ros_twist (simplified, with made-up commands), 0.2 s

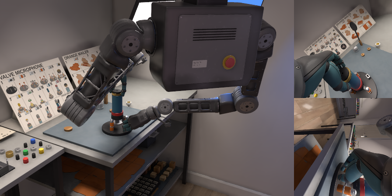R 358 168 37, 67 40 -62, -50 87 2, 5, tips 14 33 124, 15 60 126, 6 44 74, -10 40 66. L 418 201 209, 0 1 -100, -83 -56 -1, 54, tips 15 -12 125, 24 -80 125, 6 -81 125, -10 -40 66. Base. Camera -975 498 738, 89 -28 -37, -29 -96 3

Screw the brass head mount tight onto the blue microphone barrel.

right_twist: {linear: {x: 0.000, y: 0.000, z: 0.000}, angular: {x: 0.00, y: 0.00, z: 0.00}}
right_gripper: {position: 0.005}
right_thumb: {thumb_x: 0.000, thumb_y: 0.000, thumb_z: 0.000}
right_index: {index_x: 0.000, index_y: 0.000, index_z: 0.000}
right_middle: {middle_x: 0.000, middle_y: 0.000, middle_z: 0.000}
right_ring: {ring_x: 0.000, ring_y: 0.000, ring_z: 0.000}
left_twist: {linear: {x: -0.002, y: 0.001, z: 0.001}, angular: {x: 0.02, y: -0.02, z: -0.01}}
left_gripper: {position: 0.054}
left_thumb: {thumb_x: 0.000, thumb_y: 0.000, thumb_z: 0.000}
left_index: {index_x: 0.000, index_y: 0.000, index_z: 0.000}
left_middle: {middle_x: 0.000, middle_y: 0.000, middle_z: 0.000}
left_ring: {ring_x: 0.000, ring_y: 0.000, ring_z: 0.000}
cmd_vel: {linear: {x: 0.000, y: 0.000}, angular: {z: 0.00}}
